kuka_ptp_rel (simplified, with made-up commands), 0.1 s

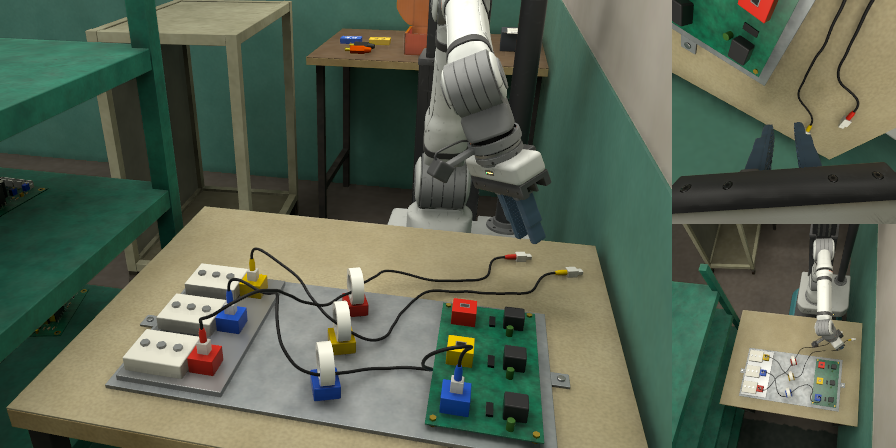R joints -7 8 97 26 74 -128, 512 149 109, -2 42 -91, -79 -57 -24, 23. Torso joints 194. Base. Camera 1337 72 519, -87 -21 -45, -23 97 0

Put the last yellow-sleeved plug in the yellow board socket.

PTP_REL {A1 0.06, A2 -0.33, A3 2.14, A4 2.69, A5 0.36, A6 0.86}
